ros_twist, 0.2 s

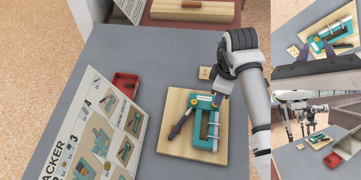R 592 -25 115, 1 0 -100, 18 98 0, 45. Base. Camera 639 393 741, 28 -49 -83, -94 -33 -13

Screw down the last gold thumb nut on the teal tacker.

twist: {linear: {x: -0.030, y: 0.003, z: 0.118}, angular: {x: 0.00, y: 0.00, z: 0.00}}
gripper: {position: 0.045}
cmd_vel: {linear: {x: 0.000, y: 0.000}, angular: {z: 0.00}}
